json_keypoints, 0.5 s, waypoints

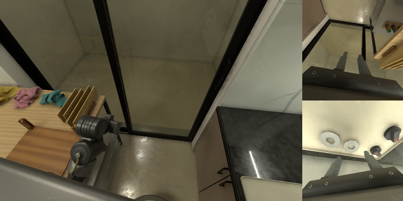R 284 -819 59, 27 -33 -91, 78 63 0, 69. L 420 270 190, 56 0 -83, -1 100 0, 32. Base. Camera 125 18 771, 63 16 -76, 25 -97 0
{"right": {"points": [251.7, -779.3, 167.2, 249.3, -846.8, 58.5, 318.4, -790.9, 58.6]}, "left": {"points": [352.8, 269.6, 288.8, 420.0, 296.0, 189.5, 420.4, 244.2, 189.6]}, "base": [0.0, 0.0, 0.000]}

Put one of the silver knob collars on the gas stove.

{"right": {"points": [252.9, -777.5, 135.2, 249.9, -845.0, 26.5, 319.5, -789.7, 26.6]}, "left": {"points": [353.0, 270.2, 288.6, 420.1, 296.6, 189.3, 420.5, 244.7, 189.3]}, "base": [0.1, 0.0, 0.000]}
